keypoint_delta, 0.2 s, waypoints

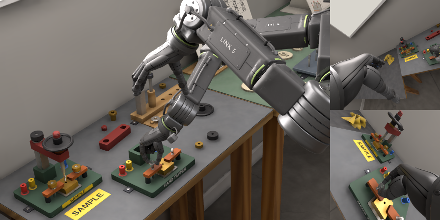R -100 931 1320, -2 100 -2, -95 -1 32, 7, tips 12 25 105, 13 53 105, 5 37 56, -8 35 49, -18 34 45. L -41 538 1022, 0 100 0, 97 0 -26, 81, tips 13 10 103, 18 -89 104, 3 -90 105, -11 -90 102, -24 -88 86. Base. Camera 1010, -3 50 87, 100 7 0

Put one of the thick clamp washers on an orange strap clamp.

R500505500493500503507501498t500506499i501494499m500500500r500500500l499501499 L500500500 B500500500
